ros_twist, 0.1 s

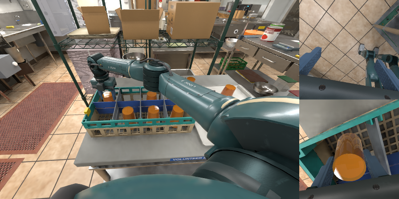R 631 -118 98, -1 0 -100, -63 -77 0, 58. L 374 433 257, 0 0 -100, 0 -100 0, 110. Base. Head -33 42. Camera 99 -46 517, 62 -41 -67, -55 -84 0

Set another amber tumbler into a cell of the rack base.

right_twist: {linear: {x: 0.000, y: 0.007, z: -0.015}, angular: {x: 0.00, y: 0.00, z: 0.00}}
right_gripper: {position: 0.052}
left_twist: {linear: {x: 0.000, y: 0.000, z: 0.000}, angular: {x: 0.00, y: 0.00, z: 0.00}}
left_gripper: {position: 0.110}
cmd_vel: {linear: {x: 0.000, y: 0.000}, angular: {z: 0.00}}
head: {pan: 0.00, tilt: 0.00}
